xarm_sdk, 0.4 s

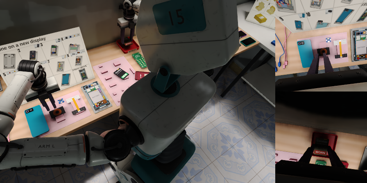R 603 -334 877, 0 1 -100, -20 -98 -1, 56. L 438 295 899, 0 0 -100, -21 -98 0, 18. Base. Camera -91 364 1665, 35 -47 -81, -69 -71 12
right.set_servo_cartesian([602.8, -334.1, 876.7, -179.7, 0.3, -11.6])
right.set_gripper_position(374)
left.set_servo_cartesian([438.3, 295.3, 899.4, 179.9, 0.1, -11.9])
left.set_gripper_position(122)
base.move(0.0, 0.0, 0.0)

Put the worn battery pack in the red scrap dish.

right.set_servo_cartesian([603.3, -335.5, 873.0, -179.8, 0.1, -11.7])
right.set_gripper_position(334)
left.set_servo_cartesian([438.2, 295.3, 899.3, 179.9, 0.0, -11.9])
base.move(0.1, 0.2, 0.0)
